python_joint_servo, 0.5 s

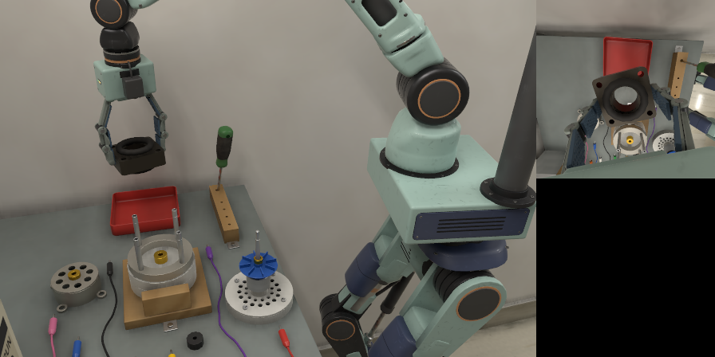R joints 5 35 -2 84 -1 60 55, 589 -78 201, 2 -3 -100, -88 -47 0, 91. Torso joints 386. Base. Camera 384 810 642, -6 -86 -51, -100 7 0
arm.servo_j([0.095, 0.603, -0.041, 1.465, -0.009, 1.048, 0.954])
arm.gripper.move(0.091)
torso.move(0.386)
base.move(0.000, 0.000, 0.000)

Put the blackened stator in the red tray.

arm.servo_j([0.140, 0.742, -0.088, 1.412, 0.030, 0.966, 1.171])
arm.gripper.move(0.082)
